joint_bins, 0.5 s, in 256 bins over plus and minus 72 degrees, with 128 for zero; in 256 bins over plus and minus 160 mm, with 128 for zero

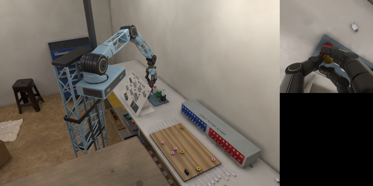R joints -87 76 -13 67 20 40 84, 202 797 107, -1 -1 -100, 96 -27 0, 23, tips 0 -19 174, 30 -7 171, 0 27 179, -30 -11 170. Torso joints 797. Base. Camera 758 -1016 1156, -30 79 -53, 94 34 -2

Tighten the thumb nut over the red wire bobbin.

127 128 128 128 128 128 129 13 128 126 130 128 128 128 128 130 129 128 128 128 128 128 128 128
